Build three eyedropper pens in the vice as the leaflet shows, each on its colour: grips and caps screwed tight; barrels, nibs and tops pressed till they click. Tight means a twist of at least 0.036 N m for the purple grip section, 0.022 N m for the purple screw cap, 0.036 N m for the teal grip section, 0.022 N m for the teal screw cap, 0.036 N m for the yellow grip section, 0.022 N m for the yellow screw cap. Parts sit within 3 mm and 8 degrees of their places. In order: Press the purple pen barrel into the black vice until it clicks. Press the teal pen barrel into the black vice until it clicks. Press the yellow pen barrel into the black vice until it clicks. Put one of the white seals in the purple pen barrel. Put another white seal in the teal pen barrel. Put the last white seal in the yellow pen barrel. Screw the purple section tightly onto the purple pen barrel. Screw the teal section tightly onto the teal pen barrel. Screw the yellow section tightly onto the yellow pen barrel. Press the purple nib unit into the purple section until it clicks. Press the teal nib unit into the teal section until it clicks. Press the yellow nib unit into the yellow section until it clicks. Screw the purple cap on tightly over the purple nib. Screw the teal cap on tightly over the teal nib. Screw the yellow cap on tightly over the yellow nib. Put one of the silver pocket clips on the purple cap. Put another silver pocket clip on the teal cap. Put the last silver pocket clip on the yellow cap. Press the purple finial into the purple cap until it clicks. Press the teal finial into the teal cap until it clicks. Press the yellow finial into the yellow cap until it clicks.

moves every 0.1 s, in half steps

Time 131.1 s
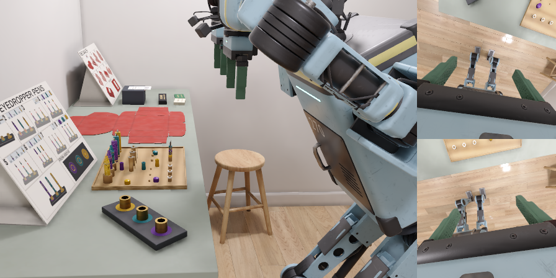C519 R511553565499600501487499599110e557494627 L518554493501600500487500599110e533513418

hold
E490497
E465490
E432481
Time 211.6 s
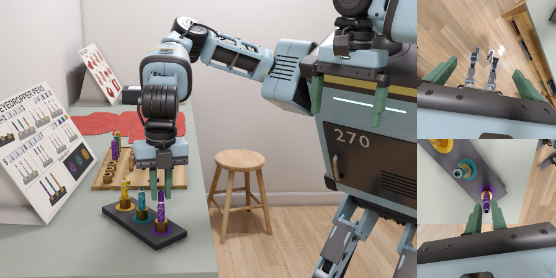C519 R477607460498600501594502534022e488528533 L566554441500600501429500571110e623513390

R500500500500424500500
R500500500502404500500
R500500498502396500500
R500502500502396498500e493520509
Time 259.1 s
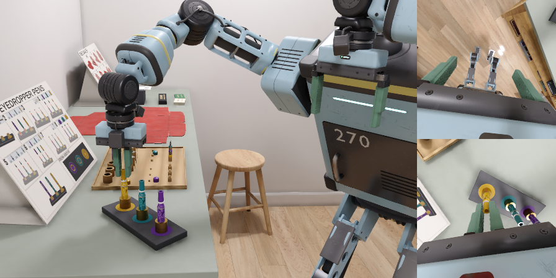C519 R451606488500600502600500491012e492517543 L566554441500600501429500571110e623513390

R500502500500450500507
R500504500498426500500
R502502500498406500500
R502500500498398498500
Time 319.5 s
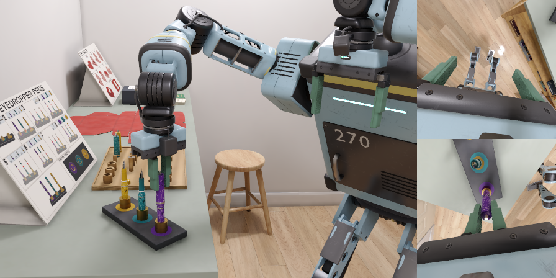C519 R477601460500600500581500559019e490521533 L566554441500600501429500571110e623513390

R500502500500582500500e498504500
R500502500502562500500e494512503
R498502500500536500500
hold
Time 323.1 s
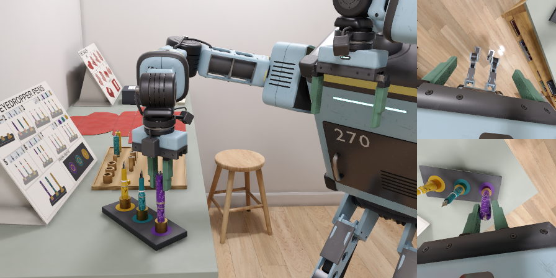C519 R477601460500600501590500456019e484539537 L566554441500600501429500571110e623513390

R500500500500536500500
R500500500500574500500
R500500500500598500500
R500500500502606500497e502494500
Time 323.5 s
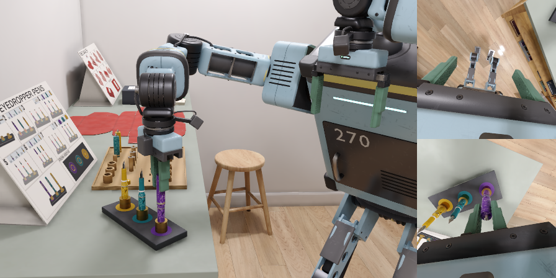C519 R477601460501600501550500413019e485538537 L566554441500600501429500571110e623513390

R502500500502606500500
R502500500502608500500
R500500500500608500500e500496500
R500500500500606500500
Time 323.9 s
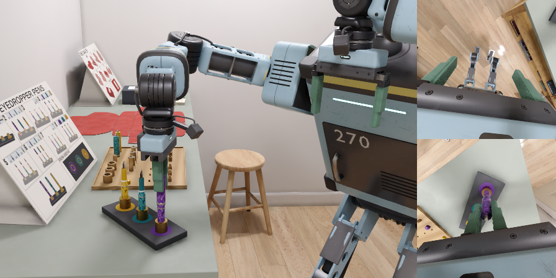C519 R477602460501600500471500404019e485536537 L566554441500600501430500571110e623513390

R500500500502606500500
R500500500502608500500
R500500500500608500500e500498500
R500500500500608500500
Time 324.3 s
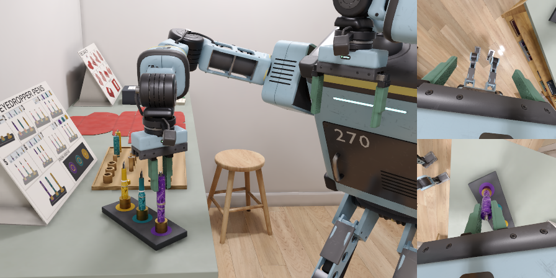C519 R477602460500600499411500455019e485535537 L566554441500600501429500571110e623513390

R500500500500608498500
R500500500502608498500
R500500500502606500500
R500502500500606500500e502492500
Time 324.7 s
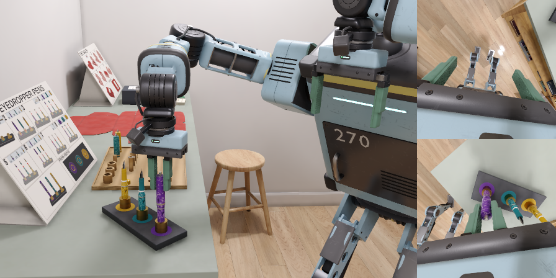C519 R477602460499600499406500534019e486532536 L566554441500600501429500571110e623513390

R500502500500606500500
R500502500500608498500
R500502500500606498500e503490496
R500502500502608498500
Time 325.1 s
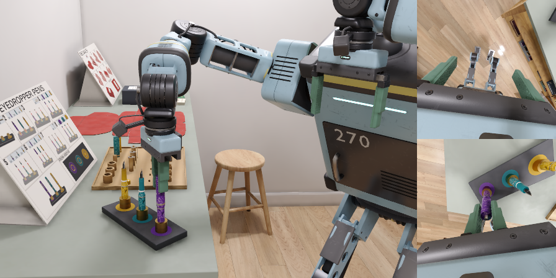C519 R477602460499600499460500592019e487530536 L566554441500600501429500571110e623513390

R500502500502608498500e503492496
R500502500500606500500
R500502502500606500500
R500502500500608500500
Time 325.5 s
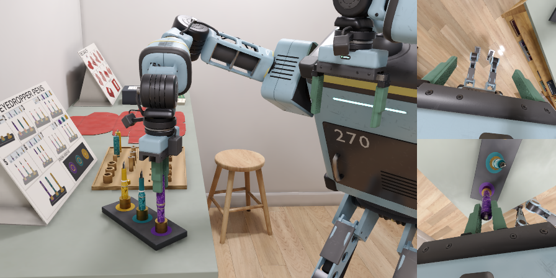C519 R477602460499600500539501592019e488527535 L566554441500600501429500571110e623513390

R500502500500606500500e503490496
R500502500500608500500
R500502500500604500500
R500502500502584500500
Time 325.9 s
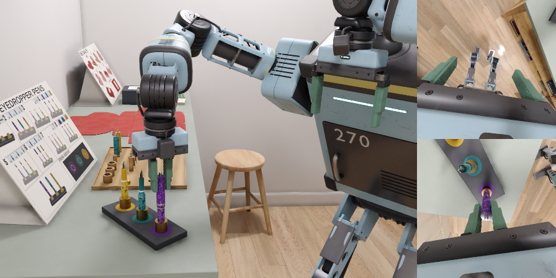C519 R477602460499600501593501538019e489524533 L566554441500600501429500571110e623513390

R500502500500560500500
R500502502500532500500
R500502502500510500500
hold
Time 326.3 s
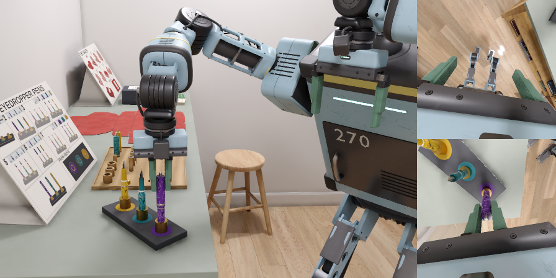C519 R477602460499600501598501518019e490522532 L566554441500600501429500571110e623513390

hold
R500502500500476500508
R500502500500450500500
R500500500500422500500e493516507
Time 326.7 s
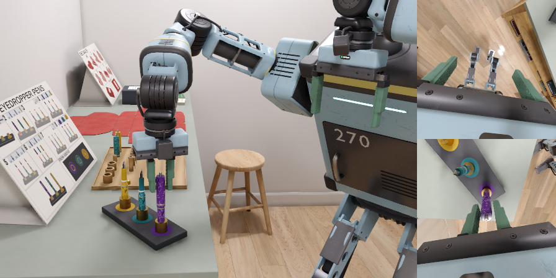C519 R477602460499600501591501542027e490523533 L566554441500600501429500571110e623513390

R500498500502400500500
R500498500502392500500
R500500500500392498500
R500502500500392498500
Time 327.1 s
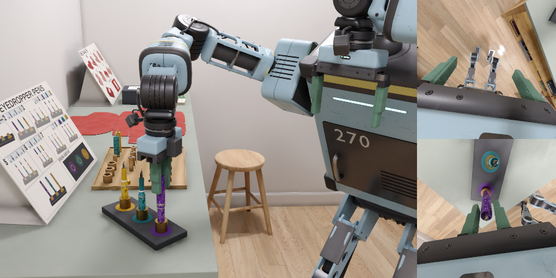C519 R477602460499600501532499595027e488526534 L566554441500600501429500571110e623513390

R500500500500392500500e493520505
R500500500500390500500
R500500500500390500500
R500500500500390500500
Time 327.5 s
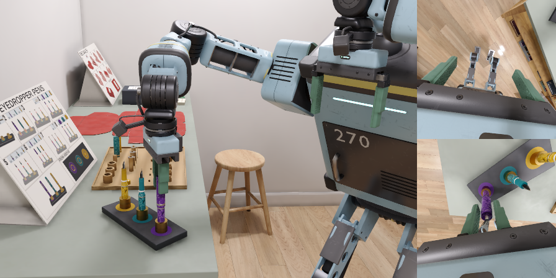C519 R477602460499600501451499587027e487530535 L566554441500600501429500571110e623513390

R500500498500392498500
R498500498500392500500
R500500500500392500500e496512500
R502500502502390500500
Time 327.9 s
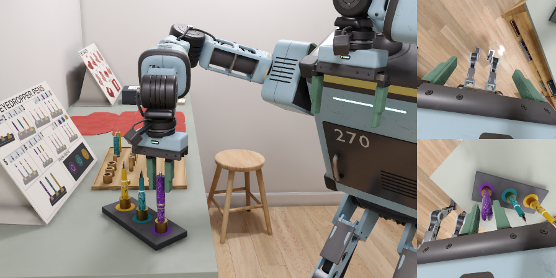C519 R477602460499600501403499524027e486532536 L566554441500600501429500571110e623513390

R500500500500390500500
R500500498500392500500e496514502
R500500500500394500500
R500500500500414500500
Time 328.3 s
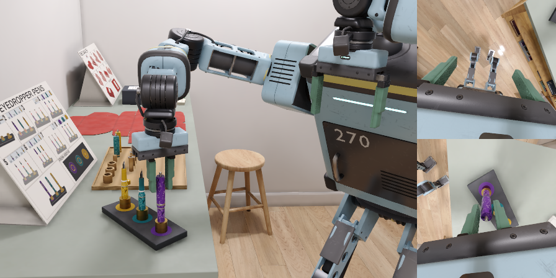C519 R477602460499600500415499447027e486534536 L566554441500600501429500571110e623513390

R500500500500442500489
R500500500500488500500
R500500500500532500500
R500500500500568500500e500500500
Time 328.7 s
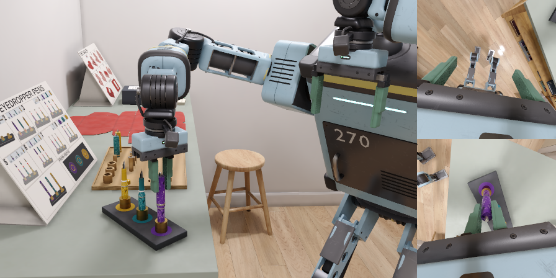C519 R477602460499600500414499448019e486534536 L566554441500600501429500571110e623513390

R500502500500590500500
R500502500500598500500
R500502500500600500500
R500502500500600500500
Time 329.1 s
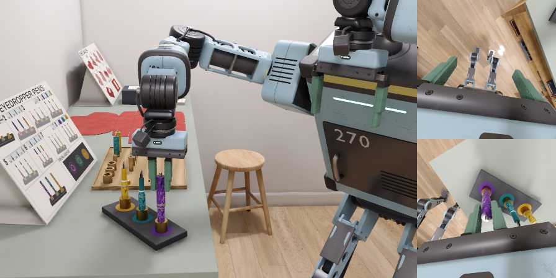C519 R477602460499600500402499520019e486533536 L566554441500600501429500571110e623513390

R500502500500598500500e502494498
R500502500500598502500
R500500500500600502500
R500500500500600500500e502494500
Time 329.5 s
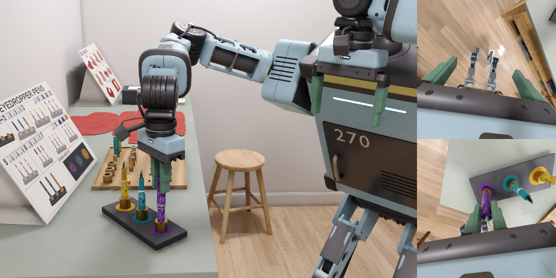C519 R477602460499600501442499581019e487530535 L566554441500600501429500571110e623513390

R498500500500598500500
R500500500500586500500
R500500500500570502500
R500502502500552502500
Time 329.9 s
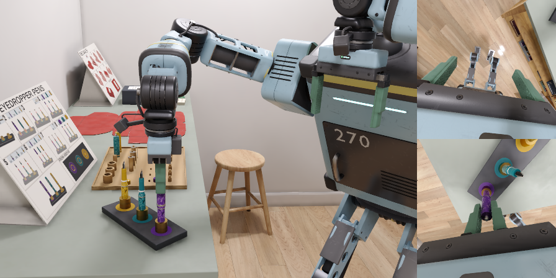C519 R477602460499600501498499600019e487529534 L566554441500600501429500571110e623513390

R498502502500536500500
R498502502500524500500
R500500500502518500500
R500500500502512500500
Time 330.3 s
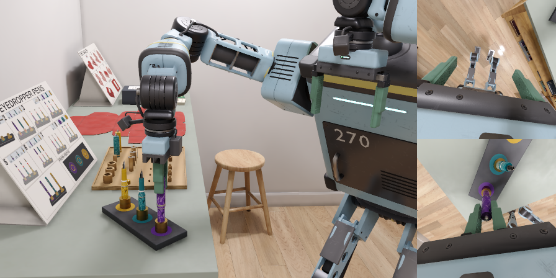C519 R477602460499600501515499599019e488528534 L566554441500600501429500571110e623513390

hold
R500500500500502502500
hold
hold
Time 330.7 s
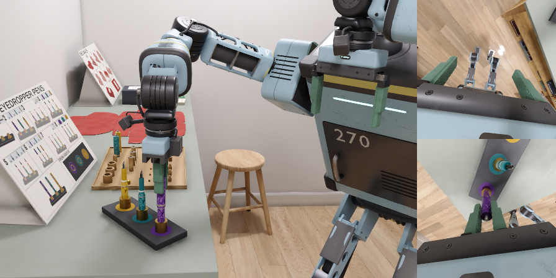C519 R477602460499600501517499599019e488527534 L566554441500600501429500571110e623513390

R498500500500502500510
hold
R500500502500500500500
hold
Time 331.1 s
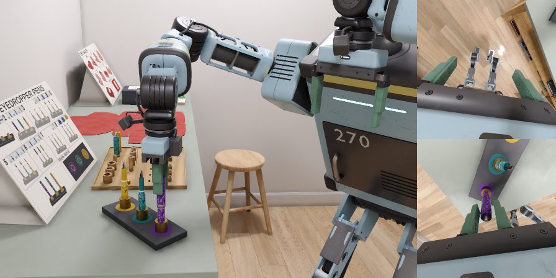C519 R477603460499600501517499599029e488527534 L566554441500600501429500571110e623513390

R500500500
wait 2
R500478500
R500452500
R498432502e505482509
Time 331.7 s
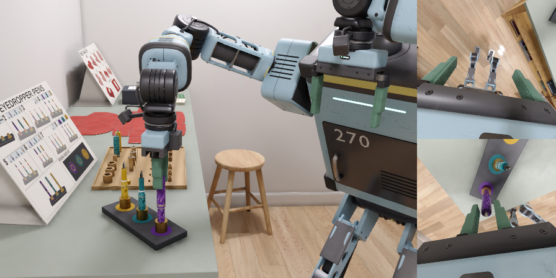C519 R477598460499600501517500599029e488525535 L566554441500600501429500571110e623513390

R496428515e506478519
R482446547500494500500e502486548
R468468581500488500500
R458492602500482500500
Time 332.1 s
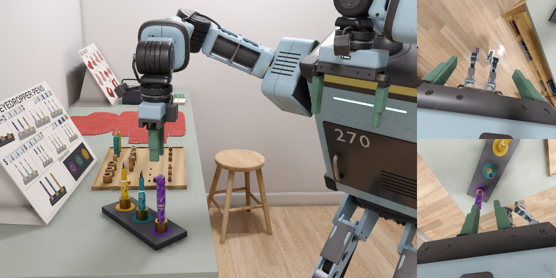C519 R473586470499600501513500599029e489523546 L566554440500600501429499571110e623513390

R455506608500474500500
R455514608502470498500
R455516610502470500500
R455514608500470500500
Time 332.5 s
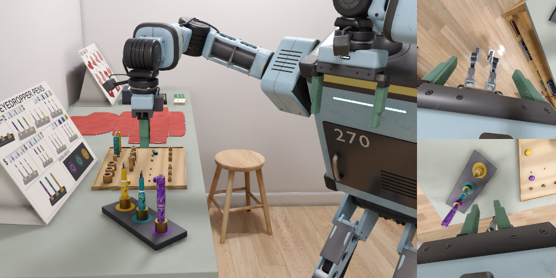C519 R463588494499600501492499600029e490529567 L566554441500600501429500571110e623513390

R453514611500470500500e516552583
R453514609500470500500
R453516611502468500500
R455514608502468502500
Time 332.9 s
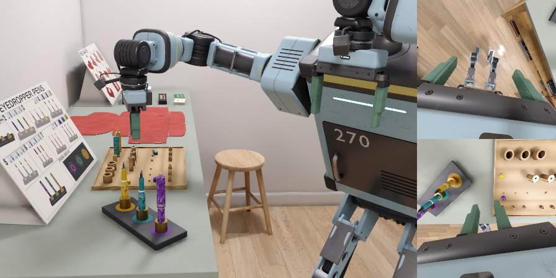C519 R453591519499600501469499595029e494540584 L566554441500600501429500571110e623513390

R455514608500470502500
R453514609500470500500
R451516609502470500500
R451516609502470502500
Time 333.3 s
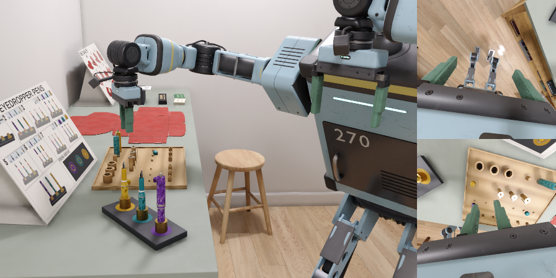C519 R443594544500600500448499585029e500549595 L566554441500600501429500571110e623513390

R453514609500470502500
R453514609500470500500
R453518609502470500500
R452528605502476502500
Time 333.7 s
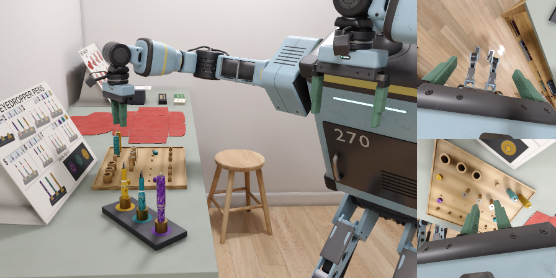C519 R433598568500600500430500571029e503554598 L566554441500600501429500571110e623513390

R457536592500484502500
R471542562500492502500
R485540528
R493524507
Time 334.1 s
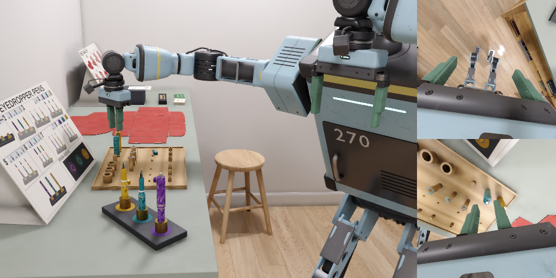C519 R427607582500600500425500566029e503554598 L566554441500600501429500571110e623513390

R498506500502500502500
hold
hold
hold
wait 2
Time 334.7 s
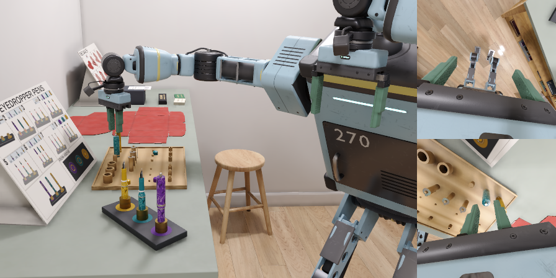C519 R427607582500600501424499566029e503555598 L566554441500600501429500571110e623513390

R498500498
hold
hold
hold
R502518500
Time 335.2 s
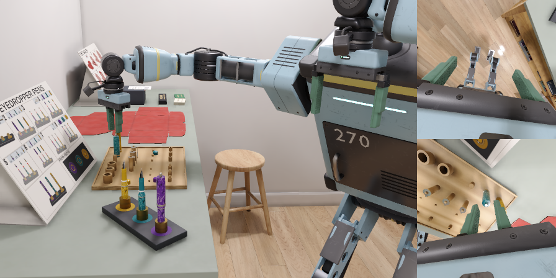C519 R427607582500600501424499566029e502554598 L566554441500600501429500571110e623513390

R504538501
R502550502
R500548500
R500534500
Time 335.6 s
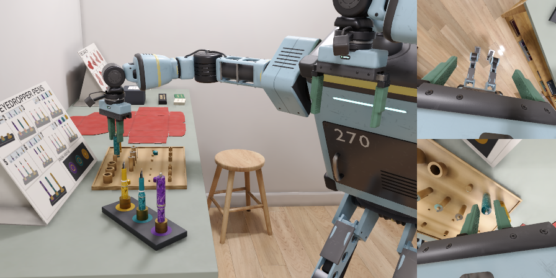C519 R427617582500600501424499565029e503555598 L566554441500600501429500571110e623513390

R500518500
R500508500
hold
hold
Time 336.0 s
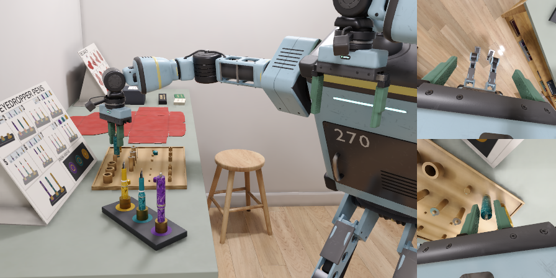C519 R427619582499600501424499565029e502555598 L566554441500600501429500571110e623513390

R500500500500500500487
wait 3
R500500500500500500496
hold
hold
R500494500
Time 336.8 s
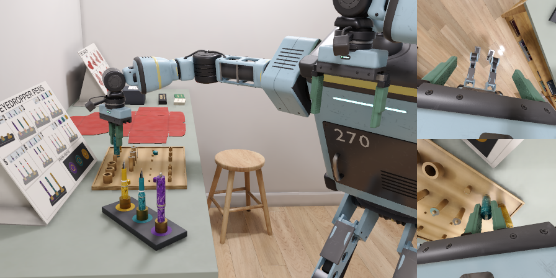C519 R427620582499600501424499565019e502555598 L566554441500600501429500571110e623513390

R500486500
R500470500
R500450500
R500422500
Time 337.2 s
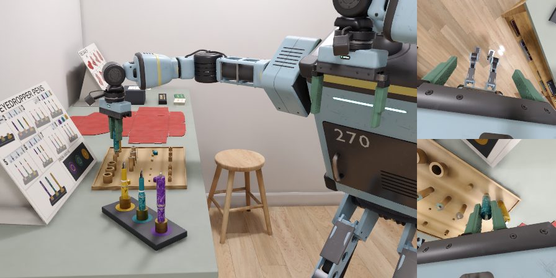C519 R427613582499600501424499565019e503555598 L566554441500600501429500571110e623513390

R501404496500498500500
R509410475500490500500
R518428449502476500500
R527448422502448500500
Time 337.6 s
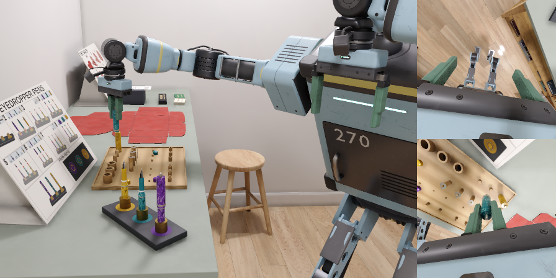C519 R429594577499600501419499559019e503553598 L566554441500600501429500571110e623513390

R532464403500420500500
R536478399500406500500
R538484399500402500500
R536484399500402500500e483478480
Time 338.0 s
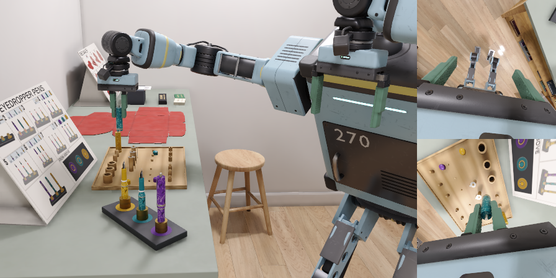C519 R436588555498600501400498496019e501549596 L566554441500600501429500571110e623513390

R536484401500402500500e480474472
R536486401500402498500e480470468
R534484399500402500500
R534486401500404500500
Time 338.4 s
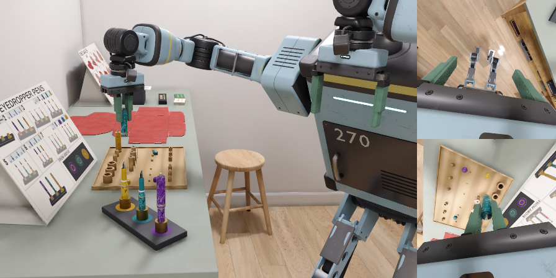C519 R444585533498600501430500429019e497542588 L566554441500600501429500571110e623513390

R534484401500402500500
R534484403500402500500
R534484403500402500500
R534484401500404498500e482470438
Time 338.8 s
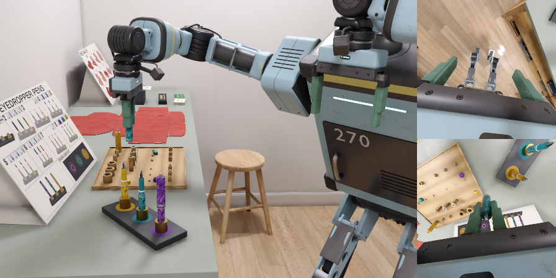C519 R451581511498600501497501400019e492533577 L566554441500600501429500571110e623513390

R534484401500404498500e481474430
R534484401500402500500e485474427
R534486401500404500500e489476425
R534498399500420500500
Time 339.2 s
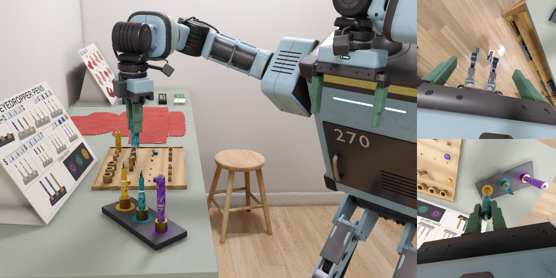C519 R459578489499600501565501424019e489528560 L566554441500600501429500571110e623513390

R532510403500440498500
R522526435498466500500
R510534469498486500500
R503524492
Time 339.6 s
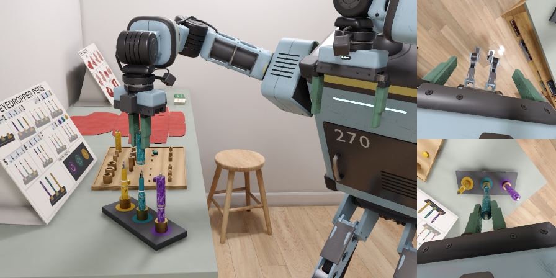C519 R464583474499600501585501447019e487527548 L566554440500600501429500571110e623513390

hold
hold
hold
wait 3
R500500502
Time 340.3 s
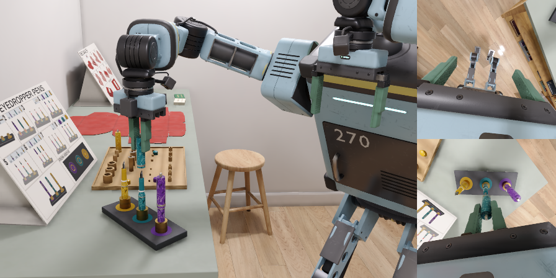C519 R464584474499600500585501447019e487527548 L566554441500600501429500571110e623513390

hold
hold
hold
R498514502
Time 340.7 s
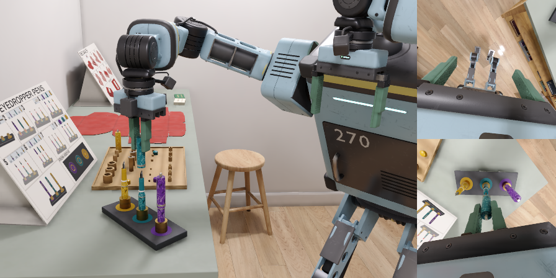C519 R464584474499600500585501447019e487527548 L566554441500600501429500571110e623513390

R498530502
R498544502
R500550502
R500548500
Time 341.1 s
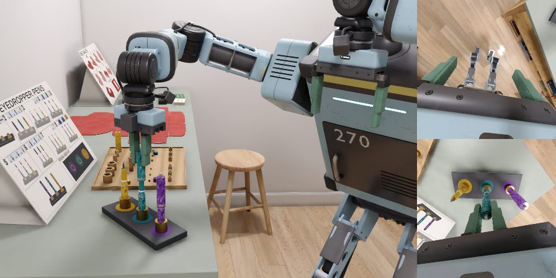C519 R464594474499600501585501447019e486530548 L566554441500600501429500571110e623513390

R498540500
R500532500
R500522500500504500500
R500512500500524500500
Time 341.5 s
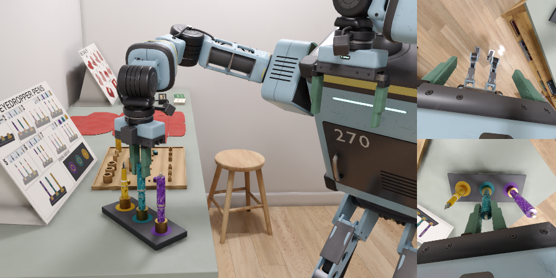C519 R464600474500600501583501444019e486533548 L566554441500600501429500571110e623513390

R500504500500546500500
R500502500500574500500e500500500
R500502500500596500500
R500502500500604500500
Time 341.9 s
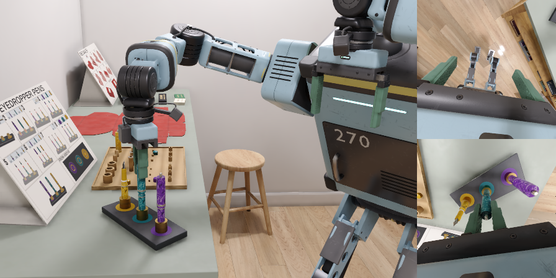C519 R464600474500600500537500407019e486532548 L566554441500600501429500571110e623513390

R500502500500604500500
R500502500500606500500
R500502500500608500500e501492496
R500502500502606500500
